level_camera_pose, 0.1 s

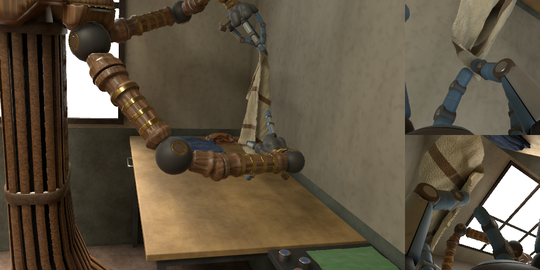R 249 424 1466, -27 11 96, -94 -24 -24, 16, tips 0 -19 176, 136 0 166, 0 16 175, -136 0 166. L 232 26 1584, 66 74 10, -75 65 15, 2, tips 0 9 179, 116 0 177, 1 -13 180, -115 0 177. Base. Camera 1484, 2 26 97, 100 -7 0
R562606616473511596406476476016t500500500i500500500m500500500r500500500 L558506646566574510425565515002t500500500i500500500m500500500r500500500 B500500500

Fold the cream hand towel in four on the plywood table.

R561606619473510596406476476028t500494503i510500491m500508505r489500490 L558506646566574510425565514000t500486492m499521487
